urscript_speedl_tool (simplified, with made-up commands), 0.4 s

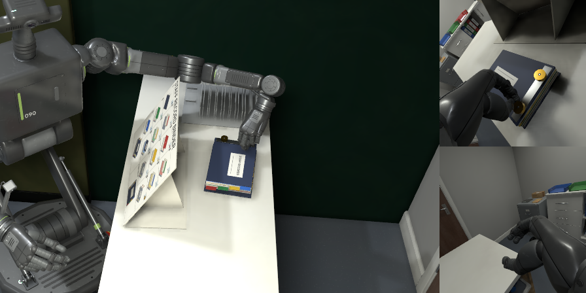R -288 1182 849, 84 53 10, 29 -29 -91, 35, tips 15 22 124, 24 72 125, 7 72 125, -10 40 66, -21 39 60. L 205 1329 1453, 0 100 0, 55 0 83, 0, tips 8 -50 118, 22 -50 122, 6 -58 124, -11 -43 56, -22 -42 51. Base. Camera 1383, 6 68 73, 100 -9 0

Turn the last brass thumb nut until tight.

right: speedl(in_tool([0.000, 0.000, 0.000, 0.00, 0.00, 0.00]), a=5)
right: rq_move(162)
right: set_thumb([0.000, 0.000, 0.000])
right: set_index([0.000, 0.000, 0.000])
right: set_middle([0.000, 0.000, 0.000])
right: set_ring([0.000, 0.000, 0.000])
right: set_little([0.000, 0.000, 0.000])
left: speedl(in_tool([-0.002, 0.000, -0.035, 0.00, -0.01, -0.09]), a=5)
left: rq_move(199)
left: set_thumb([-0.009, 0.081, 0.025])
left: set_index([0.005, -0.047, 0.014])
left: set_middle([0.003, -0.054, 0.017])
left: set_ring([0.002, 0.005, 0.021])
left: set_little([0.000, 0.005, 0.011])
set_base([0.000, 0.000, 0.000])
